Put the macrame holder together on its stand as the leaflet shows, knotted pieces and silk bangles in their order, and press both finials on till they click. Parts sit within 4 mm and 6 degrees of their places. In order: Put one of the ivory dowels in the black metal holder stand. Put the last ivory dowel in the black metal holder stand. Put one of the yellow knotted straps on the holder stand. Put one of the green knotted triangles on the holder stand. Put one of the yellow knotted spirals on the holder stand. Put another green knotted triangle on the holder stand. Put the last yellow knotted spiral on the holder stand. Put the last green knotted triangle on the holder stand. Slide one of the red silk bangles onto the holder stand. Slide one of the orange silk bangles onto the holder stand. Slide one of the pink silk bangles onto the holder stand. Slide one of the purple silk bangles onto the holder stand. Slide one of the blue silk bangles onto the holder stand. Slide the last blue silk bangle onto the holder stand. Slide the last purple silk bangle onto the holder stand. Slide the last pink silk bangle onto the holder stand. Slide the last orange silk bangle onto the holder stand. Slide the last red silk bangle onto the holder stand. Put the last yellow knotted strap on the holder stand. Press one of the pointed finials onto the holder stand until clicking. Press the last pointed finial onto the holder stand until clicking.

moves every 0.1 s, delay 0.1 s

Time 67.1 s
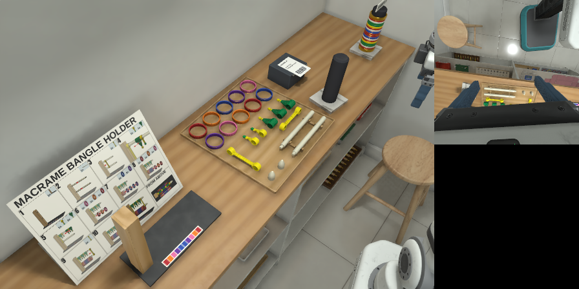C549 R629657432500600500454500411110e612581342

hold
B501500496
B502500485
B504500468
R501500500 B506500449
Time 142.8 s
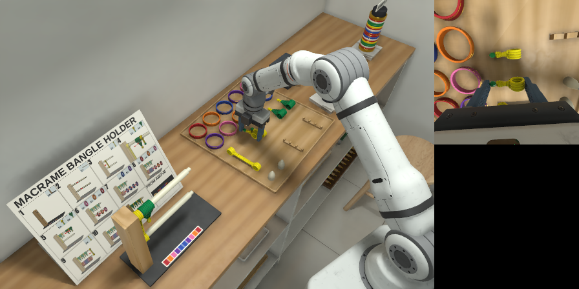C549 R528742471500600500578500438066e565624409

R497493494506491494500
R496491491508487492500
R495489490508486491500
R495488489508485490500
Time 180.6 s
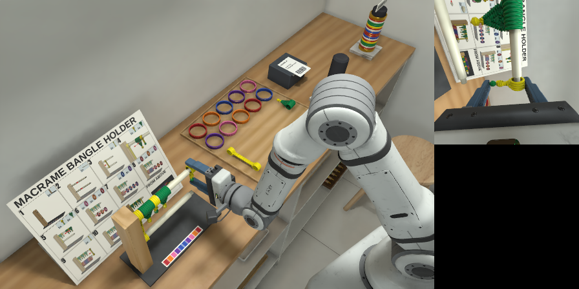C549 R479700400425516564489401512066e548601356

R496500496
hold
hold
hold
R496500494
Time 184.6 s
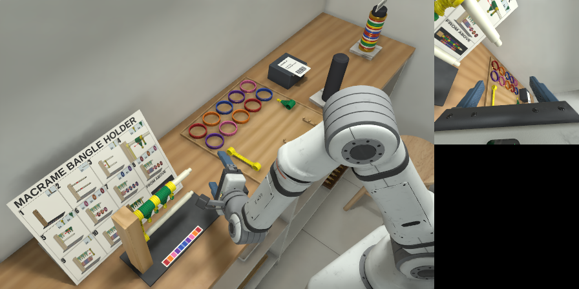C549 R499700404473530592526411537090e551597344

R519505533492517506500
R519506533492517506500
R519506534492517505500
R519507535492517505500
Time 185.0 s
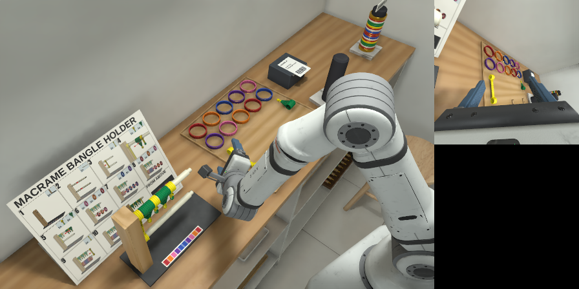C549 R507702418493539592543418538086e552597351

R519507535492517506500
R519508535493517506500
R519508535493517506500
R519509535492517506500
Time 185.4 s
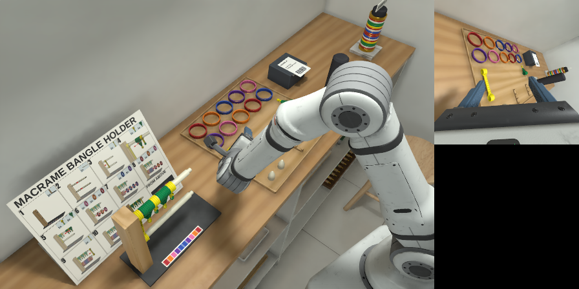C549 R515706433512549586559426534086e554598360

R520508536492517507500
R520509536493516507500
R520510536493516507500
R520510536493517508500
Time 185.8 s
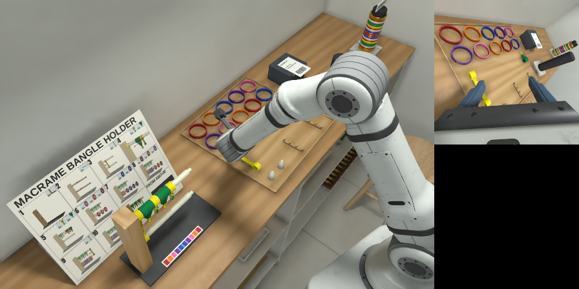C549 R523710448526560575573437526086e555600370

R520510537493517508500
R521511537493516508500
R520511536493516508500
R521511536493516509500
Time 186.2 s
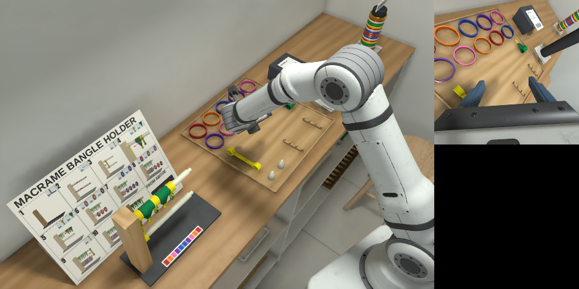C549 R531714461534570563583447514086e558605381

R521512536494516509500
R521512536494516509500
R521513536494516509500
R521513535494516509500
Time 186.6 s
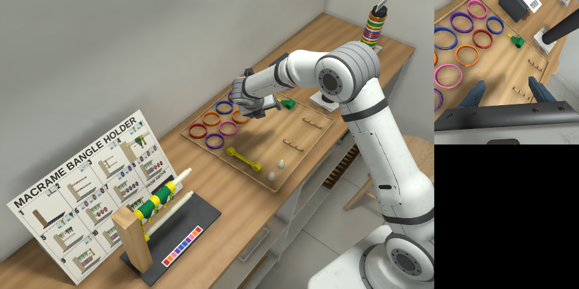C549 R540719477537580547591459498086e562611394

R521513535494515510500
R520513534494515510500
R520513533495515510500
R520514532495515511500
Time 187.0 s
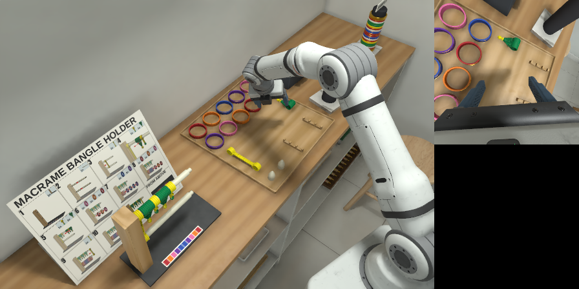C549 R550725493534590529593472478086e567620406

R520514531495515511500
R519514530494515511500
R517515529494515512500
R517515527495514512500
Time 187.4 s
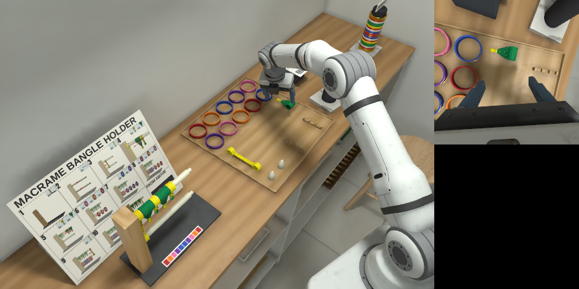C549 R558731506523596515590484459086e574632418

R516515525495514512500
R514515522495514512500
R512515519495513512500
R509512513496510509500
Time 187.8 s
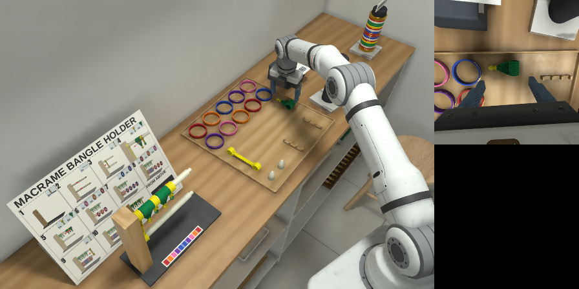C549 R564738516508600504581496442086e581647428

R505508508497507506500
R501503503499503503500
R501501501
hold
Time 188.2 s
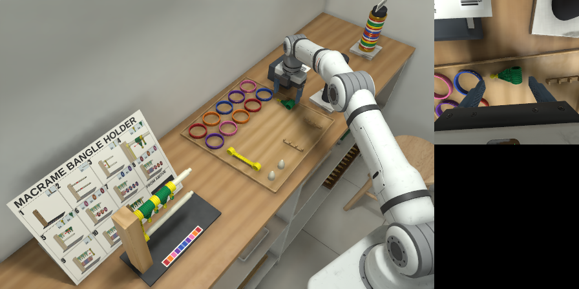C549 R566741519500600500576500435086e586657432

hold
R500507501500499500500
R499515502500497500500
R499521502
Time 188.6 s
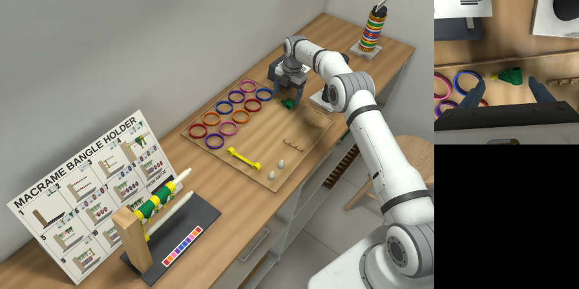C549 R566742519500600500577500436086e586657432

R499521502
R500516500500499501500
R500509500
R500502500500500500500
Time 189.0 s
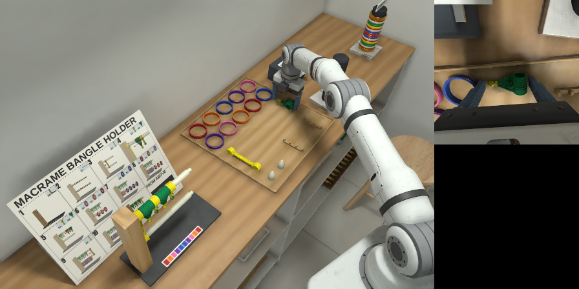C549 R566750520500600500578500438086e585664433

R500500500
hold
R501500500500500500460
R500499500500500500460
R500499500500500500460
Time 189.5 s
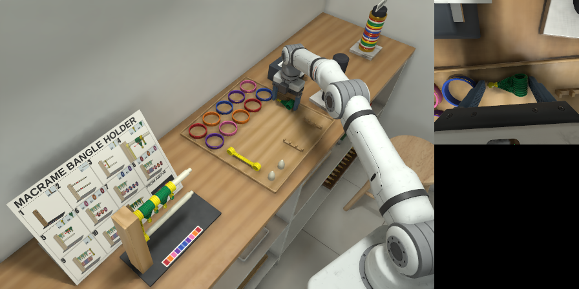C549 R566751520500600500578500438086e585665433

R500500500500500500460
R500500500500500500460
R500500500500500500490
R500499499500500500490
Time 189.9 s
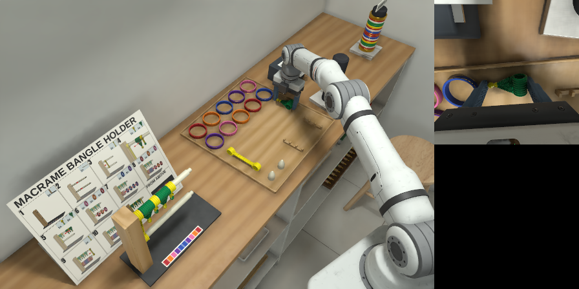C549 R566751520500600500578500438076e585665433

R500496499500500500490
R500491500
R500485500
R500481500
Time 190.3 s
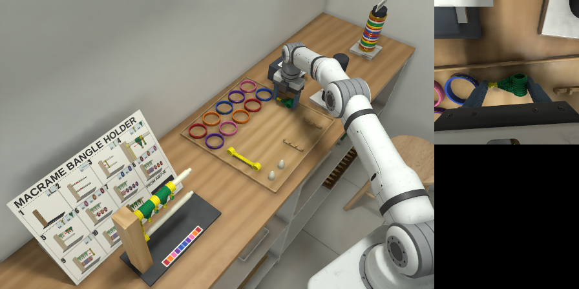C549 R566748520500600500578500438076e585664433

R500483500
R500487500
hold
hold
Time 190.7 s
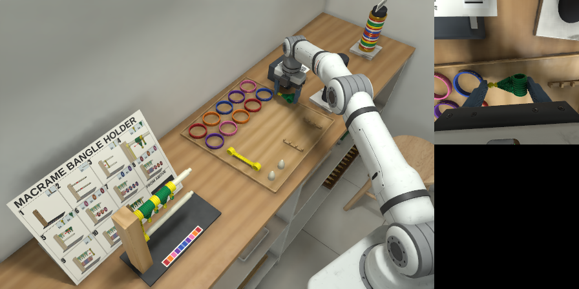C549 R566742520500600500578500438076e585660432

hold
hold
R499497497501498498500
R496494494502495496500
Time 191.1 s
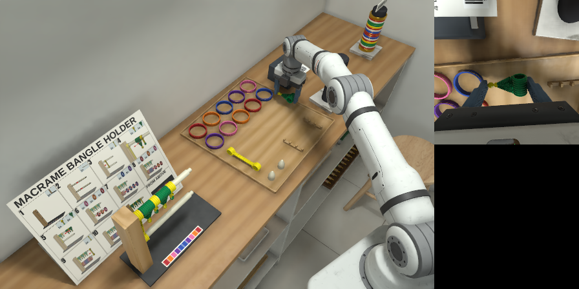C549 R566742520500600500578500438076e585660432

R492490490504491492500
R489488486505488489500
R486486483506486488500
R486486481507486488500
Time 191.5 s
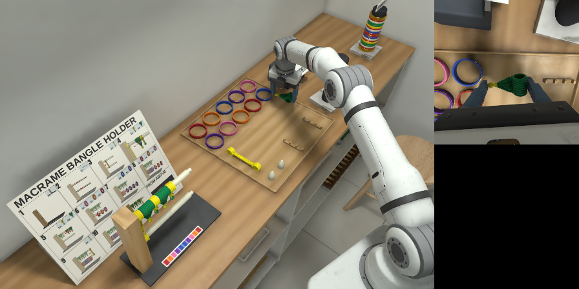C549 R563739516510599505585494447076e581650428

R486486480507486488500
R484487479506486488500
R483487478506485488500
R484487477506485489500
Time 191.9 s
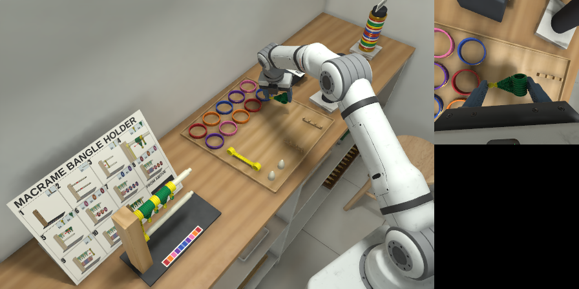C549 R555733507526594520592481467076e573636420

R484487475507485489500
R483487475507485489500
R482488475506485490500
R483488475506485490500
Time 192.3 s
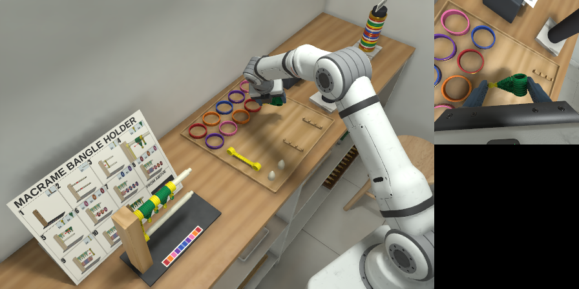C549 R548727497535587536594468486076e567625410

R483488474507485491500
R482487474507484491500
R482488473506484491500
R483488473506484491500
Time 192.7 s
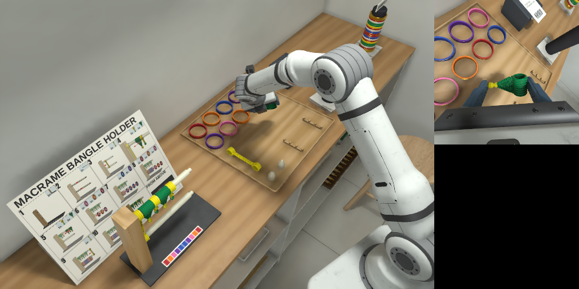C549 R541722486536578552590456503076e562616400

R482489473507484491500
R482489473507484491500
R482489473507484492500
R483489473507484492500
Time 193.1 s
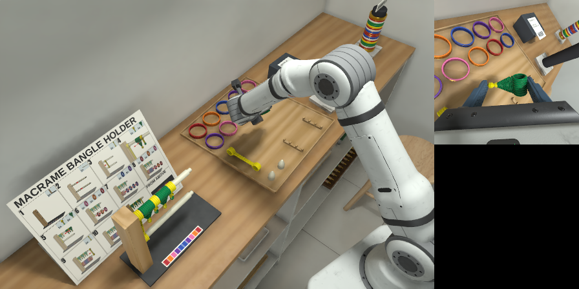C549 R533718475531567567581444519076e558610390

R483489472507484492500
R482490472507484492500
R482490473507483493500
R482491472507483493500
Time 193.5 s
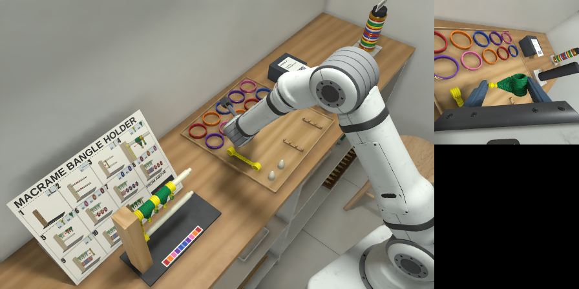C549 R526714464522558578570434529076e556606381

R483491472507483494500
R483491472508483494500
R483492472508483494500
R482492472508483494500
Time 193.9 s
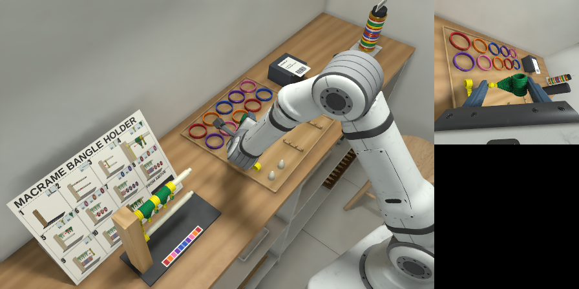C549 R518709451504546589552423537076e555602373

R482493472508483494500
R483493472508483494500
R483493472508483494500
R482493472508483494500
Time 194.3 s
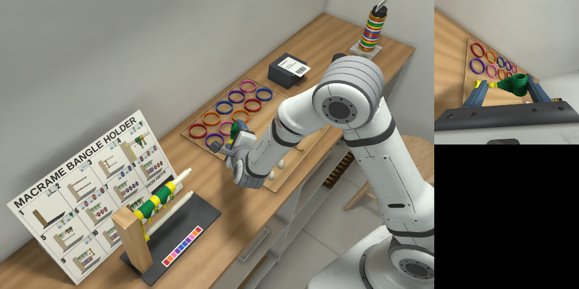C549 R511706439486536592535415539076e553601367

R482494472508483495500
R482495472508483495500
R481496472508483495500
R480496472508483495500
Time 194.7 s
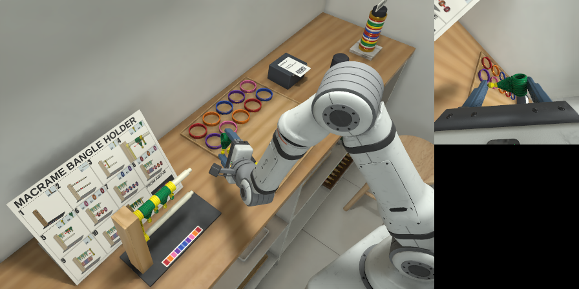C549 R503704428465527590519408535076e552600362

R480496473508483495500
R480496473508483495500
R480497473508482495500
R480498473508482496500
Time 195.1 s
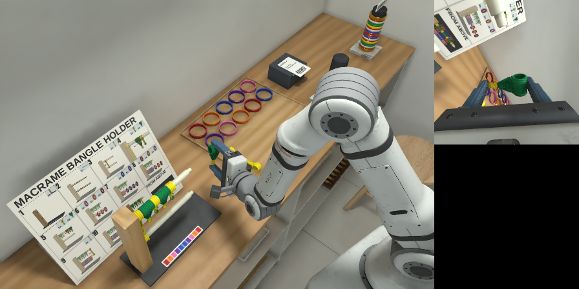C549 R494702416446521582504404527076e550600359

R480498475508483496500
R480498476508484496500
R484498482507487497500
R489499488505491498500
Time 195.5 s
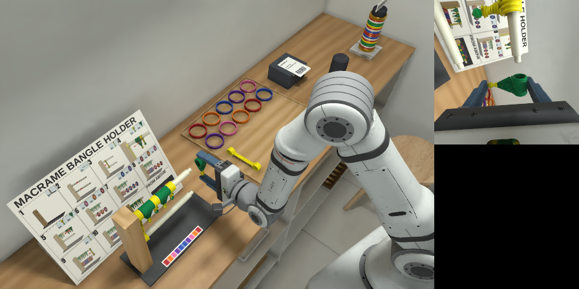C549 R486701406429516569493401515076e548601358

R495500495502495499500
hold
hold
R497499498500499501500
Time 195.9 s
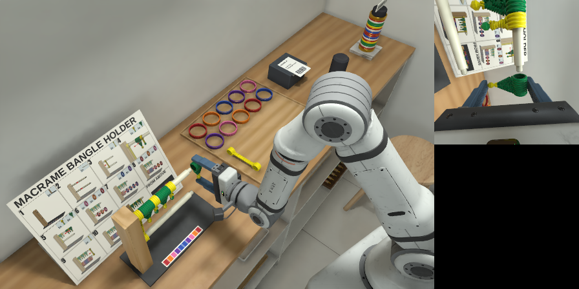C549 R484701404425515565491401512076e547602359

R494499496
R492500494
R492500491
R493499491
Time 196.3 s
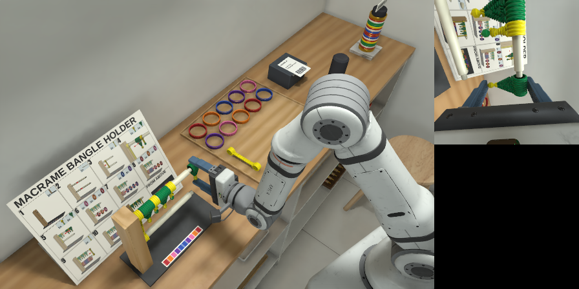C549 R481701402424514564491401512076e546602358

R494499492
R496499496
hold
R500500500
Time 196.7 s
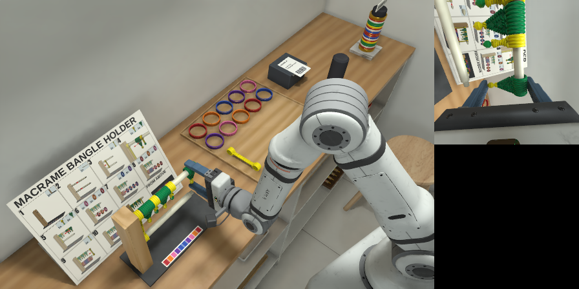C549 R479701399424514564491401512076e545603355

hold
R500500499
R497500495
R493500491
R488500485501500500500
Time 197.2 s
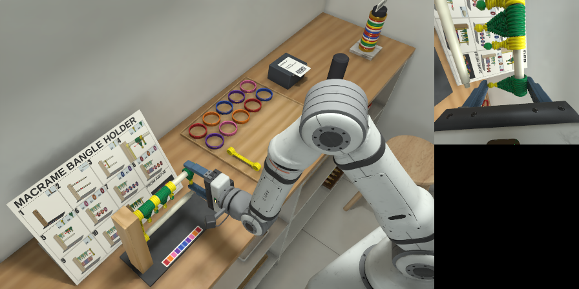C549 R478701398424514564492401512076e545603355

R485500481
R486500482500501500500
R490500487
R495500493
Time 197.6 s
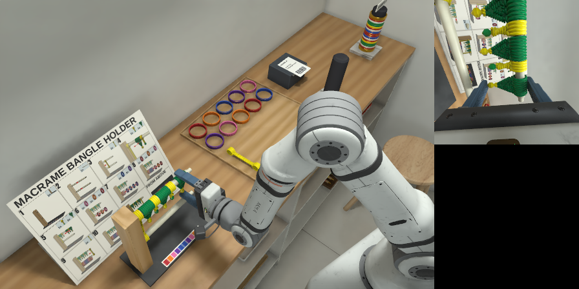C549 R472701391425514565492401511076e542604349

R497501497
hold
hold
R500500499
hold
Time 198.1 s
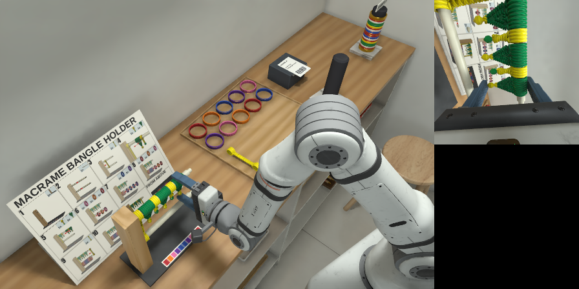C549 R471701390425514565492401511076e541604347

R500500500500500500519
R500500500
hold
hold
hold
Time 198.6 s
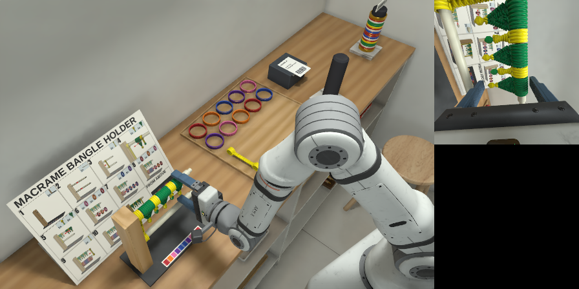C549 R471702390425514565492401511094e541604347

hold
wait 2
R508499494
R517498489
R529494489496502499500
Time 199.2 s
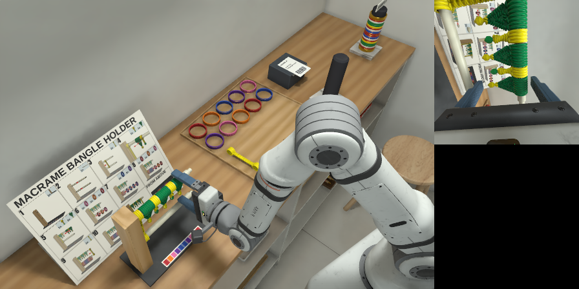C549 R472702389425514565492401511095e542604347

R535491495492505497500
R533490507488508496500
R525492520485509496500
R518494530484509496500
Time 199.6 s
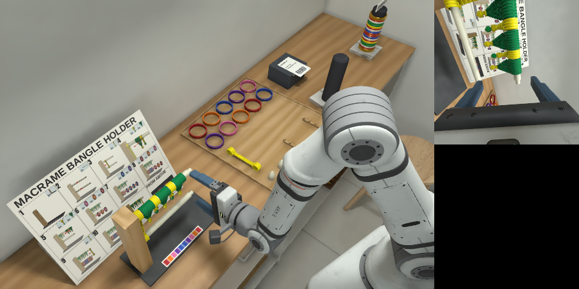C549 R485698387430523567490403522095e552596344

R514497534484509495500
R509500536484509495500
R505504539484508495500
R502507543484508495500
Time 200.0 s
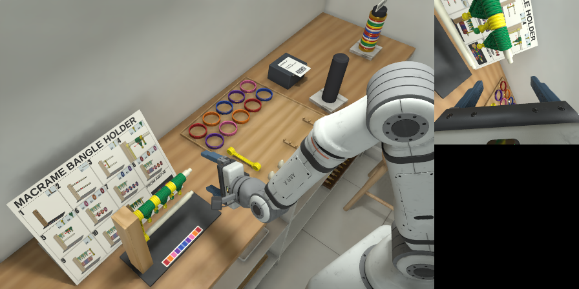C549 R491697398439540568488410542095e566589348

R500509544483507495484
R498512546483506496500
R497514548483506497500
R497517550482505498500
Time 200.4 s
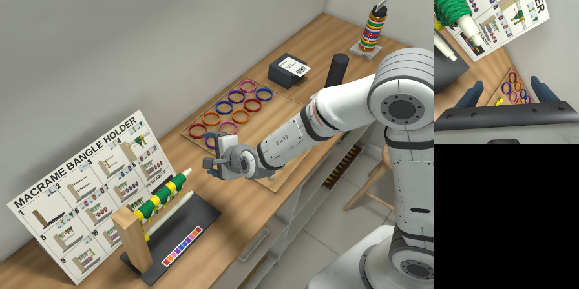C549 R492701419450562561489426566090e569589357

R496519550482504499500
R496521550483503500500
R495522549483503502500
R494523549483502504500
